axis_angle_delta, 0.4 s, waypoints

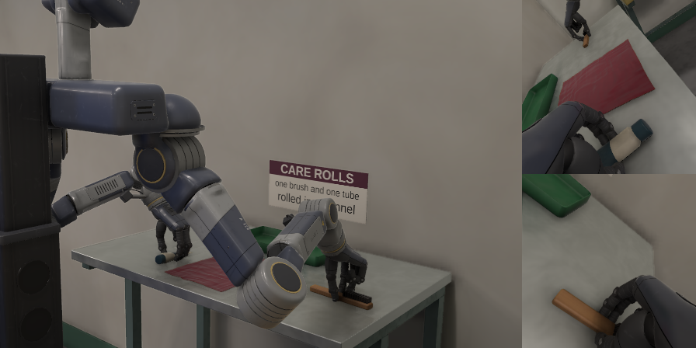R 491 -335 15, 0 0 -100, 100 -7 0, 18, tips 15 30 124, 24 62 125, 6 62 126, -10 40 62, -21 39 56. L 432 164 15, 0 0 -100, -21 98 0, 28, tips 15 -24 124, 23 -66 125, 7 -68 125, -10 -40 64, -21 -39 57. Base. Camera -656 -1017 521, 77 62 -17, 63 -78 2

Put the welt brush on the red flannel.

right position: 0.0 0.0 1.5; rotation: -0.12 -0.45 -0.89 0.6; gripper: 0.3; thumb: 0.1 1.2 -0.4; index: -0.1 -0.6 -0.2; middle: 0.0 -0.7 -0.3; ring: 0.0 0.0 -0.4; little: 0.0 0.0 -0.3
left position: 0.0 0.0 1.5; rotation: -0.08 -0.08 -0.99 0.9; gripper: 1.3; thumb: 0.1 -1.1 -0.2; index: -0.1 0.5 -0.1; middle: 0.0 0.6 -0.2; ring: 0.0 0.0 -0.4; little: 0.1 0.0 -0.3
base: 0.0 0.0 0.0
